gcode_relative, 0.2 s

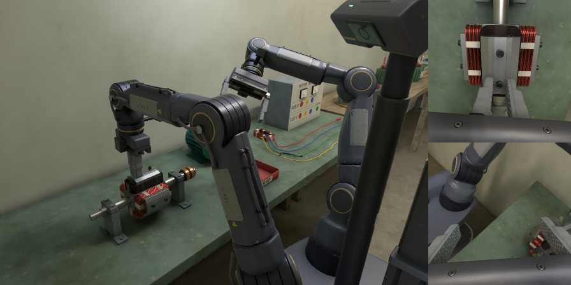R 348 -29 330, -36 71 -60, 66 65 37, 110. L 510 225 167, 0 0 -100, -100 6 0, 17. Base. Camera -183 600 599, 65 -64 -41, -70 -71 1

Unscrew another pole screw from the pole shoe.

T2 G91 G1 X0.2 Y-0.3 Z0.0 A0.1 B-0.1 C-24.5 S17.2
